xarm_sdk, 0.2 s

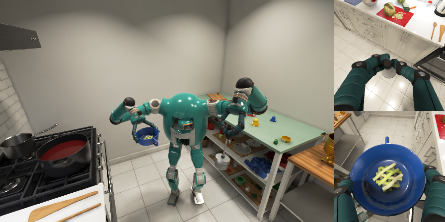R 498 -163 305, 49 59 -64, 76 -65 -1, 122, tips 0 -75 144, 12 66 147, -12 63 148. L 616 247 438, 67 -32 -67, -43 -90 0, 4, tips 0 10 144, 12 -7 145, -12 -16 146. Base. Camera 1224 130 795, -89 -21 -40, -21 98 -4
right.set_servo_cartesian([497.6, -162.7, 305.1, -179.1, -50.1, 49.0])
right.set_gripper_position(824)
right.move_thumb(0.0, -75.2, 143.6)
right.move_index(11.5, 65.7, 146.6)
right.move_middle(-11.5, 62.6, 147.6)
left.set_servo_cartesian([616.5, 246.5, 438.2, -179.8, -47.7, -25.9])
left.set_gripper_position(30)
left.move_thumb(0.0, 10.3, 143.8)
left.move_index(11.5, -6.9, 145.1)
left.move_middle(-11.5, -15.6, 145.8)
base.move(0.0, 0.0, 0.0)

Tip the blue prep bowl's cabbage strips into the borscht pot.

right.set_servo_cartesian([496.7, -162.3, 306.0, -179.2, -50.1, 49.0])
right.set_gripper_position(726)
right.move_thumb(0.0, -51.5, 150.2)
right.move_index(11.5, 36.8, 149.6)
right.move_middle(-11.5, 32.4, 149.3)
left.set_servo_cartesian([615.4, 247.2, 439.0, -179.8, -47.9, -25.9])
left.set_gripper_position(0)
left.move_thumb(0.0, -10.8, 132.1)
left.move_index(11.5, 1.2, 141.7)
left.move_middle(-11.5, 11.4, 131.9)
base.move(2.4, -20.1, -7.0)
